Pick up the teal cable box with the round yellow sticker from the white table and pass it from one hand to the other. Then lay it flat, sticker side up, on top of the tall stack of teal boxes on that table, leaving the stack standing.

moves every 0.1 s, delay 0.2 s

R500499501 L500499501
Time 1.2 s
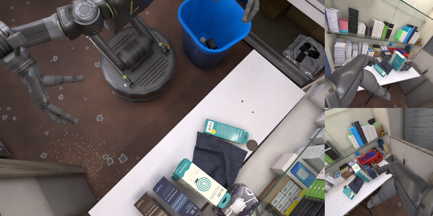C576 R444661297578562498491509401096t515488623i521606624m504606625r487607622l472604602e361686350 L557672376446559440430508571096t515512623i521394624m504394625r487393622l472396602e594712456

hold
Li501500500r500511501l500502501
L501500501i502500500m501500500r500542494l502524507
Li502500500m502500500r502563467l506554496
R501499501 Lr503551448l507561468
Ll505539455
Ll501511465
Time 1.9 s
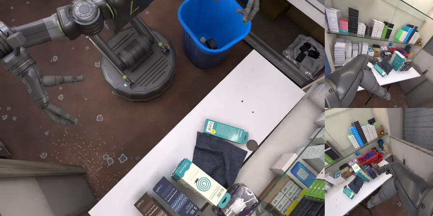C576 R443661297578562498491509401096t515488623i521606624m504606625r487607622l472604602e361686351 L558672376446559440430508571096t515512623i523395624m505394625r488449603l476437606e594712456

Ll500499484
Li501502501r500499495l500499494
R504501501499498501500t500505501i500495501m500495500r500495500l500497502 L500504494501502497500t500495501i500508501m500505500l501500497
R510505499498494502500 L499512483502504493500i500507501
R517509497497489502500i500495501m500495500r500495500l500497502 L498521470503507489500t500496501i500505500m500505500r500500499
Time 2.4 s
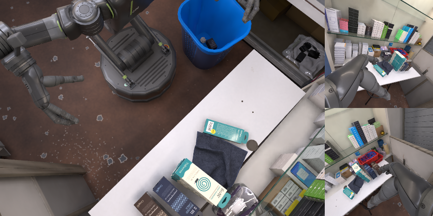C576 R444661297578562498491509401096t515488623i521605624m504606625r487607622l472604602e361686350 L558672376446560440430508571096t515512623i524395625m506394625r490460568l478461561e594712456

R522512496496486503500t500505500i500496500m500495500r500495500l500496502 L498527462504508487500t500495501i500502500m500505500
R524513496495485504500t500503501i500499500m500499500 L498530459504509485500t500493501m500502500l500500499
R525513497495485504500t500515502i500493501m500497500 L498530459504510484500t500479502i500509501m500509500r500500497l500500498
R525513497495484504500t500501500i500499500l500501500 L497531460504510483500t500497500i500502500m500502500r500500499l500500499
R524513497495484504500t500510501i500494501m500496500l500499500 L497530461504510483500t500487501i500507501m500509500r500500498l500500499
